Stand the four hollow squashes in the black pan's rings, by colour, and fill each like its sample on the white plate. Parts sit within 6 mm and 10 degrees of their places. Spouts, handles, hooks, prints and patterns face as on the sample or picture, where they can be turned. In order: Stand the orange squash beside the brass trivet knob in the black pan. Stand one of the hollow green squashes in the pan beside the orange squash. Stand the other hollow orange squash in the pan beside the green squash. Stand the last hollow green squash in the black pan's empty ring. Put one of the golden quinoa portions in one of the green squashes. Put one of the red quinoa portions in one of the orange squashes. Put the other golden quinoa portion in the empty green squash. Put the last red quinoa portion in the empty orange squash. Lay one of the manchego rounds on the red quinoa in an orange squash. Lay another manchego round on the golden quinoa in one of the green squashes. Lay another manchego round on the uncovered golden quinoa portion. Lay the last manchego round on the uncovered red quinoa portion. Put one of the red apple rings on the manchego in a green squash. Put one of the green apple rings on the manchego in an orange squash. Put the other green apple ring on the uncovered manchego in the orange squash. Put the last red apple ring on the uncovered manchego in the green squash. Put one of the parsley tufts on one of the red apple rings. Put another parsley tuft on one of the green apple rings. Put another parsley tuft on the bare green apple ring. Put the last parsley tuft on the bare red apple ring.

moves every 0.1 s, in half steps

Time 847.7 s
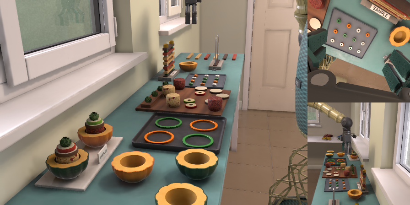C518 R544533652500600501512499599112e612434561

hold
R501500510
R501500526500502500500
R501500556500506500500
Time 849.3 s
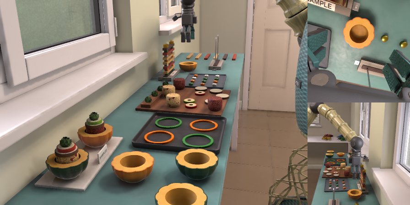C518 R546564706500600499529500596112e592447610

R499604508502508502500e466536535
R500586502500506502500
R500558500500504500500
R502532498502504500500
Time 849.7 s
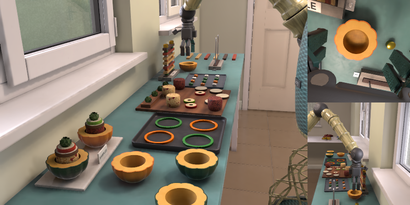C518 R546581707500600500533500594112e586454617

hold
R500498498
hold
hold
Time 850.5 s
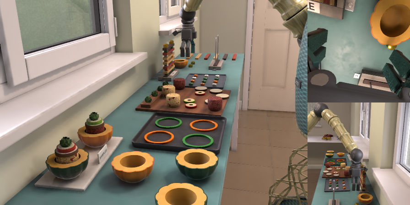C518 R546582706500600500534500594112e586454617

hold
R500496500500498500500
R500488500500492502500
R500478500499484504500
R500458502499474506500
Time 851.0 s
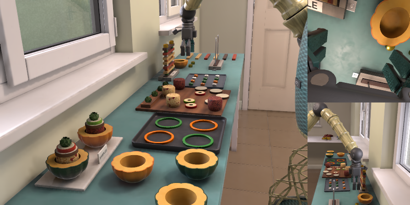C518 R546579707499600500528500596112e589452618

R499440506501470508500e547468506
R496430515501468508500e548470510
R491432527499468506500
R488448548499468506500
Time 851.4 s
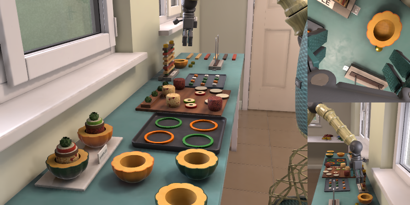C518 R545567709494600499507501600112e599446621

R484470565499468508500
R482486567501466508500
R484496563501468508500
R488498546501474508500
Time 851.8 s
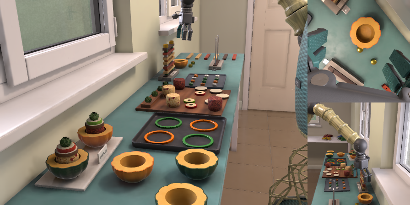C518 R542561724489599497479501598112e606449637

R491498527501480506500e514512534
R495498509501488504500e504504514
R498498500e501500504
Re502498500
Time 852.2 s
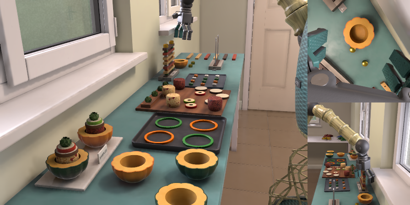C518 R540561728487599495469500595112e608450642

hold
R500502498
R500512498
R498526496
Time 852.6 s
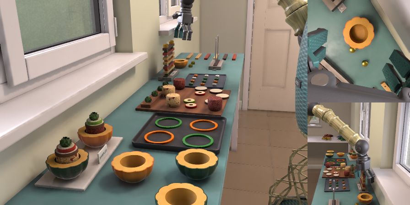C518 R540562728486599495470500595112e608450642

R494544497
R492556497
R492566497
R491574495
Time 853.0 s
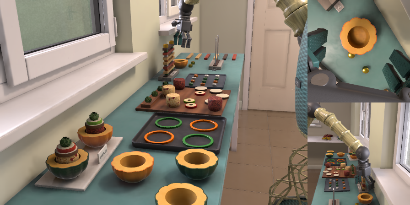C518 R539574727487599495470500595112e605455646

R491582495e470534520
R489584495e468538520
R489576495e476536521
R494560497
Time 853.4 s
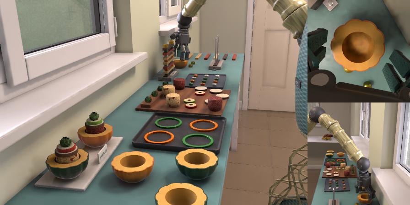C518 R536592727487599495470501595112e599463650

R496534497
R498518496
hold
hold
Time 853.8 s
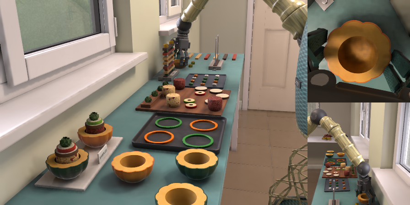C518 R536598726487599495470500595112e598465652

R500498498502500500485
hold
hold
hold
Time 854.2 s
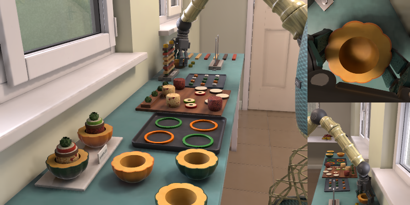C518 R536598726487599496470500595100e597465652

hold
R500498500500500500496
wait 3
R502480498
R506458497
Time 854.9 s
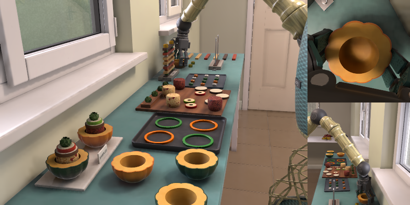C518 R536597726487599496470500595100e598465652

R528434484
R552422467
R562422448e554428447
R560430432e548430435
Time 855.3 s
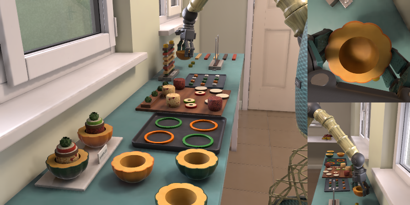C518 R545582720486599496470499595100e608452644

R548444415e541436428
R534454403498498498500e535442423
R523464392e524450418
R512474388
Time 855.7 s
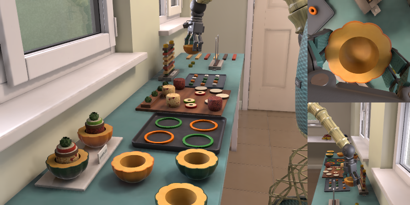C518 R553572700486599496469499595100e616439627

R501484383
R494492386
R489496384e502478419
R487496385
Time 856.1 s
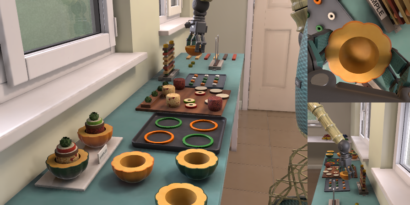C518 R552570676486599496469500595100e618432610

R487496383
R490498386
R488500389e504488423
R486498393
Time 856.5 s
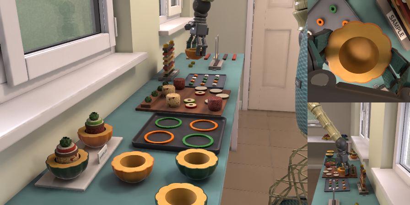C518 R550570654486599496469500595100e619429593

R491498412
R495498442
R497500474
R497498492
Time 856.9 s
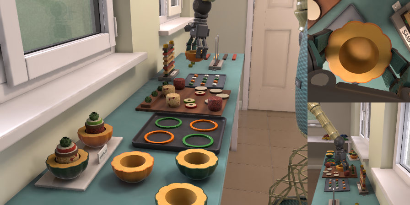C518 R548570638486599496469500595100e620428584

R500498498500500500500
hold
B500500501
B500500508
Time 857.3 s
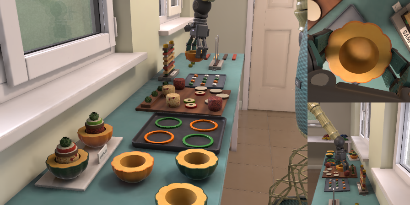C518 R548570638486599496469500595100e620428584

B500500520
R498498498 B500500535
R498498496 B500500549
R498498496 B500500560
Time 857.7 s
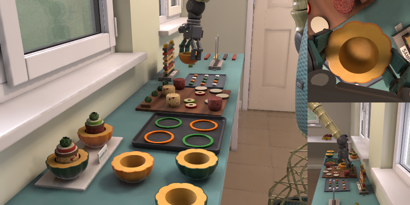C518 R537570625487599494460500592100e614428578

B500500566
R500498498 B500500571
B500500572
B500500572
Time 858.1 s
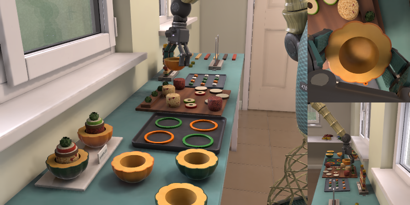C518 R519570593489599492442500581100e604428563

B500500567
B500500558
B500500547
B500500534
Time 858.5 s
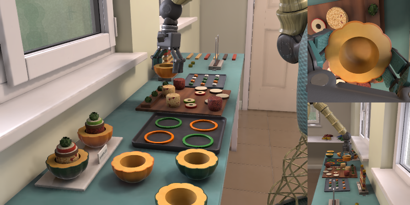C518 R510570564490599490428500570100e599428550

R501498503 B500500520
hold
R500498504
R501498503
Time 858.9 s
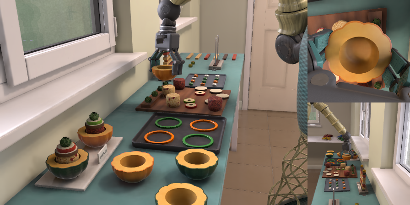C518 R508570558490599490426500567100e598428547

hold
hold
R506498485500504500500
R514498467500506500500
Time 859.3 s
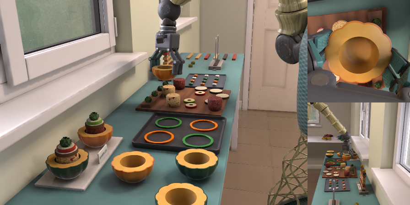C518 R509570558490599489427500568100e598428547

R525498441500510500500
R535498417500512500500e539502432
R537498407500512500500e548506421
R538498403500512500500
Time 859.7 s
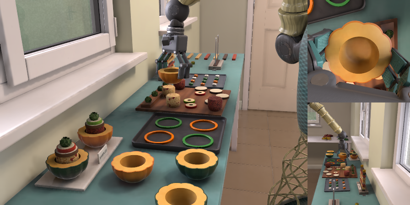C518 R515570542489599491433499574100e606429533

R540498404498512499500
R540498404498512499500e547502465
R538500403498514499500e534494497
R537504405498514499500e523492512
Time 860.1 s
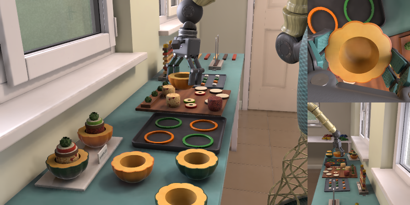C518 R523570521488599492440499580100e617430523

R537512407498512499500e511494515
R536522409498512499500e497498512
R532538418498512499500e475502509
R527552431498512499500e456506506
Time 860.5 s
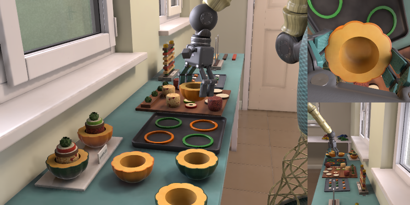C518 R531576501487599493449499586100e617430524

R517548459498510499500e458510497
R508538482498508499500e469510491
R502518494e482506497
Re494502500
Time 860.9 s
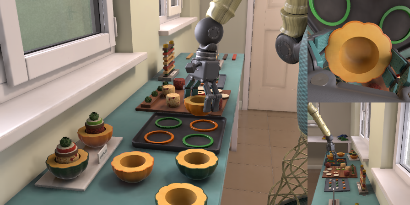C518 R533584495487599494454500589100e610432522

R502498501
hold
hold
hold
R507506503
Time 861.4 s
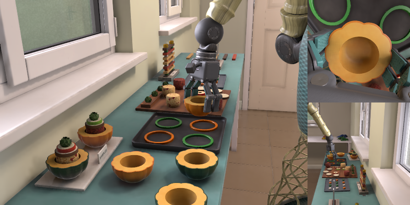C518 R533584495488599493454500589100e610432522

R516514509
R516520509
R511526505
R506536502
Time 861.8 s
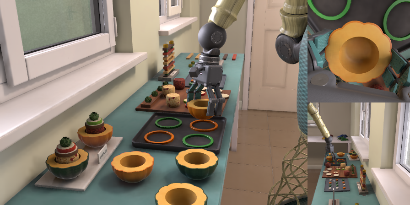C518 R536589497487599493454500589100e608432522

R502542501
R500534500
R500520500500500500512
hold
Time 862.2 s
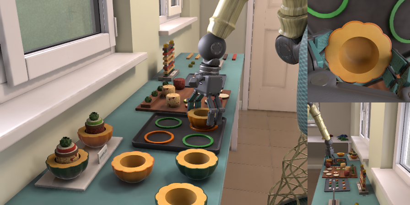C518 R536596497488599493454500589100e601435521

hold
hold
hold
hold
R500482500
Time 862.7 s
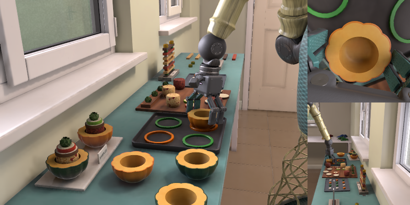C518 R536596497488599493454500589112e601435521

R499464493
R495454465500498500500
R487456434503496499500e528498484
R481470410504494495500e495506487
